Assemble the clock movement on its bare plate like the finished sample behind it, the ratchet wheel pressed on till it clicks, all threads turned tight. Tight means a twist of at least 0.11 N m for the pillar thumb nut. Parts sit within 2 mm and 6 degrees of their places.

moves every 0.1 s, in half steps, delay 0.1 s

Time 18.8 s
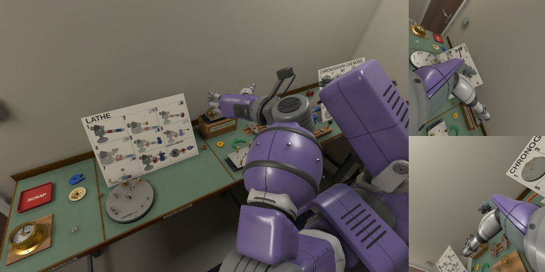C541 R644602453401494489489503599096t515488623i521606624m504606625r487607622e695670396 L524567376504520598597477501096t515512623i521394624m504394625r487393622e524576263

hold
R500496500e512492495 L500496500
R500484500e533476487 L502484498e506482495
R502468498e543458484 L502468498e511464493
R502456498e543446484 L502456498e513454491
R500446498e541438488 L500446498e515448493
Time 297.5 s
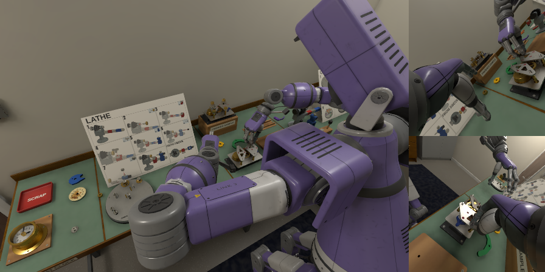C541 R560657421497600493422493437000t526550619i523556624m505560625r490543556e652606438 L512646393497589546492545411096t515512623i524395624m506394625r490460566e487582287

hold
hold
Rt493508497i498492497m499488495
R500500500500500500500
Rt493508496
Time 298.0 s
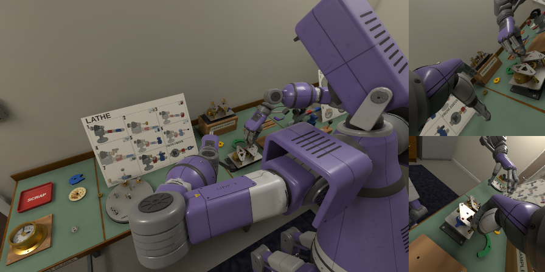C541 R560657421496600493423493437000t525551619i523556625m506560625r490543556e652606438 L512646394497589546492545411096t515512623i524395624m506394625r490460566e487582287

Ri498490496m500488495
hold
Rt494507495i498490496
Rt493503497i499492497m500491495r500500501
Rt492491501i500500499m501498498r500498505
Rt491479504i501508501m501505499r500500507
Rt491476505i501510502m501507501r500498508
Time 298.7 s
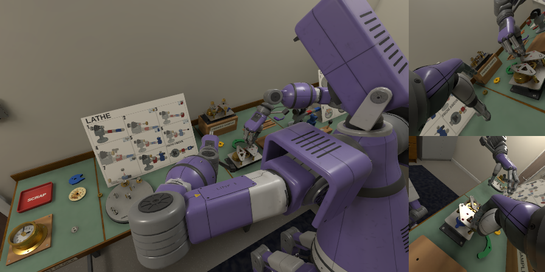C541 R560657420496600493423493437000t524549618i523558625m506559625r490542558e651607438 L512646394497589546492545411096t515512623i524395624m506394625r490460566e487582287

Rt490475506m500506501
Rt491481504i500503500r500498504
Rt497496502m500501500
Rt501503500i500499499r500500501
Rt502506500
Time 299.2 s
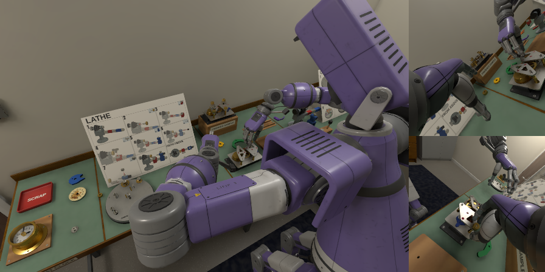C541 R560657421497600493422493437029t513523624i523566626m506565626r490540566e652607438 L512646394497589546492545411096t515512623i524395624m506394625r490460566e487582287

Rt502504500
Rt501500500i500502500m500502500
R503488510502506500500t501498500m500503500
R508470523502514500500
R518468541502532498500m500501500
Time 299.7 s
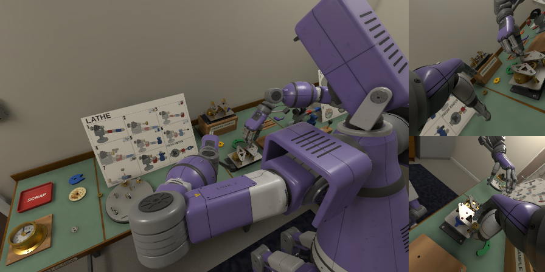C541 R560655422496600494421493440027t515526624i524568626m506567625r490540566e652606438 L512646394497589546492545411096t515512623i524395624m506394625r490460566e487582287

R525480556502552498500
R530488566502564498500
R530488570502568498500e553476491
R530490566502566496500e543474492
R530490568502568496500e537478493
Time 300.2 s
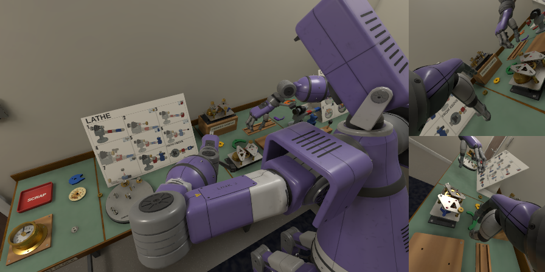C541 R567650438497600497401496487028t515525624i524568626m506568625r490540566e665600437 L512646394497589546492545411096t515512623i524395624m506394625r490460566e487582287

R530490570502568498500e528484493
R530490568502568498500
R530492568502568498500
R528494570502568498500
R531500573500568498500
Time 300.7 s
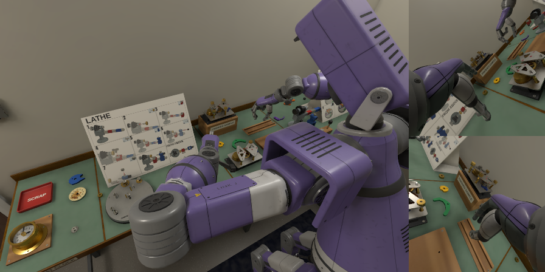C541 R576648457498600500412499548028t515525624i524568626m506568625r490540566e672596435 L512646394497589546492545411096t515512623i524395624m506394625r490460566e487581287

R533506579498568500500
R536510585498568502500
R536510587500568502500e484502505
R536512589500568502500e477502508
R536514589500568504500e469506509
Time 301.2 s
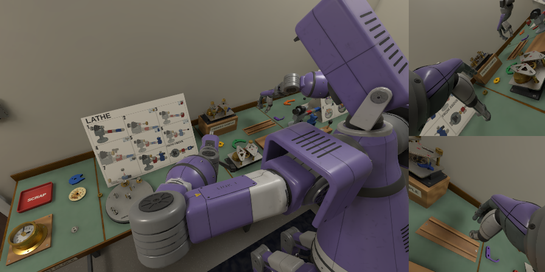C541 R585649479497600500458499591028t515525624i524568626m506568625r490540566e670598436 L512646394497589546492545411096t515512623i524395624m506394625r490460566e487581287

R536514589500568504500
R534514585500566502500
R536518583500566502500
R535520575500560504500
R536524569500556504500
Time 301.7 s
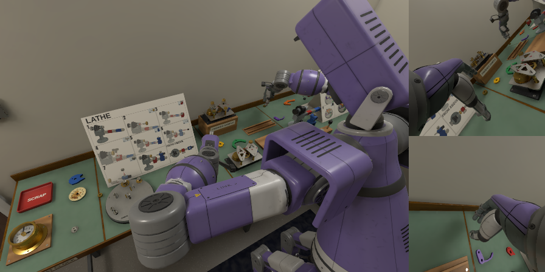C541 R595653503495600502518499598028t515525624i524568626m506568625r490540566e660600438 L512646394497589546492545411096t515512623i524395624m506394625r490460566e487582287

R536528565503552506500
R533526555503544506500
R530524547502536504500
R519518532502524504500
R507508511502510502500
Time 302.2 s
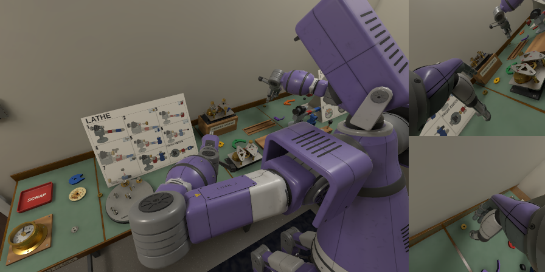C541 R604659519491599506557500582028t515525624i524568626m506568625r490540566e646603439 L512646394497589546492545411096t515512623i524395624m506394625r490460566e487582287

hold
hold
hold
R498504502i500499500
R489520507t500501501
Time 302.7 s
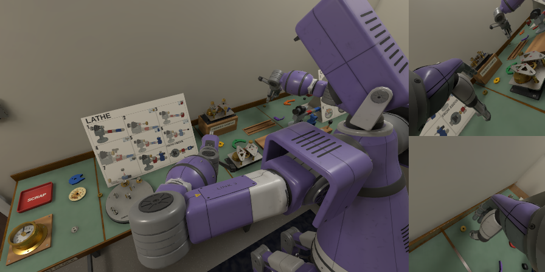C541 R604660519491599507559500581028t515525624i524568626m506568625r490540566e644604439 L512646394497589546492545411096t515512623i524395624m506394625r490460566e487582287

R477536514498500500500
R479538512t500501500
R487536507
R496534502
R498530500
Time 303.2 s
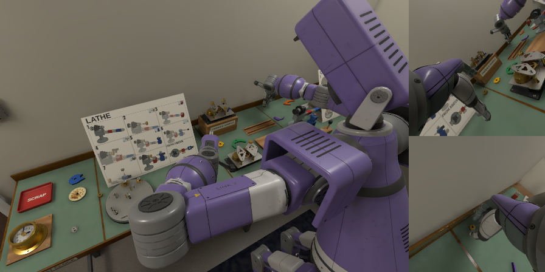C541 R600669522491599506559501581026t515526624i524567626m506568625r490540566e634607438 L512646394497589546492545411096t515512623i524395624m506394625r490460566e487582287

R500518500
hold
R500502500
hold
Rt500502500i500495499m500497500
Rt500504500i500493499m500495500
hold
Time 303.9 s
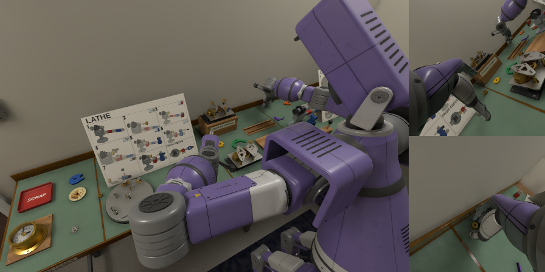C541 R600672522491599506559500581025t515526624i524566626m506567625r490540566e632608437 L512646394497589546492545411096t515512623i524395624m506394625r490460566e487582287

Rt499504500i500495500m500495500
Rt499504500i500496500m500495500
Ri500496500
Rt500499500i500501500m500495500
R500502500i500501500m500495500
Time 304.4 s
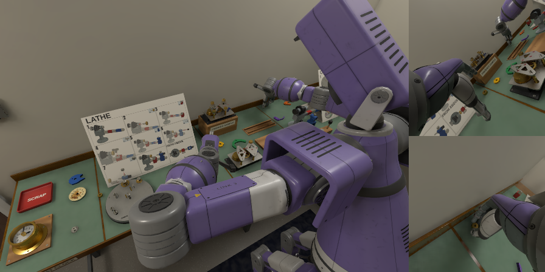C541 R600672522491599506559500581013t514531624i524559625m506560625r490540566e632608437 L512646394497589546492545411096t515512623i524395624m506394625r490460566e487582287

hold
Rt501506499i500497500m500500499
Rt501511498i499495499m500500499r500500497
Rt501512497m500499499
Ri499495498m500497499r500500497
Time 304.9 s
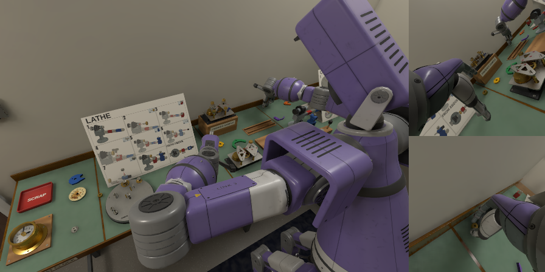C541 R600672522491599506559500581011t515532624i524558626m506558625r490540566e632608437 L512646394497589546492545411096t515512623i524395624m506394625r490460566e487582287

Rt500508498r500500497
Rr500500497
hold
Rr500501497
R500496500
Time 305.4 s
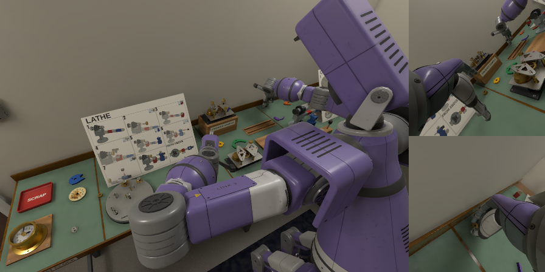C541 R600672522491599506559500581011t514532624i524558625m507558625r490540561e632608437 L512646394497589546492545411096t515512623i524395624m506394625r490460566e487582287

R502474498e517482510
R501446492t501509498i499496499r500501498
R495432472500490498500
R485434449500478498500
R475452424498466498500r500501498
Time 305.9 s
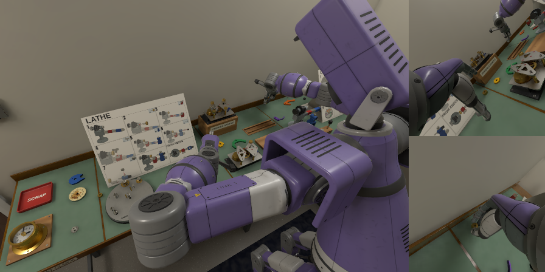C541 R600663519492599506557500582011t514533624i524558625m507558625r490542557e640604439 L512646394497589546492545411096t515512623i524395624m506394625r490460566e487582287

R467466405498456498500
R462474395498450498500e572488493
R460476395498450498500e556486493
R460476395498450498500e544488494
R460474397498450498500
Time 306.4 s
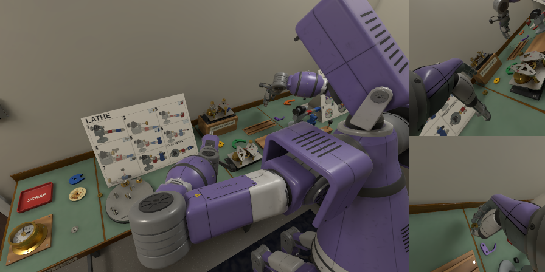C541 R591653495492600503521499598011t514533624i524558626m507558625r490543555e660600438 L512646394497589546492545411096t515512623i524395624m506394625r490460566e487582287

R456478398496452498500
R451482400496454498500
R443490403498454500500
R437496405498454502500e484498503
R435498406498456502500e474498506
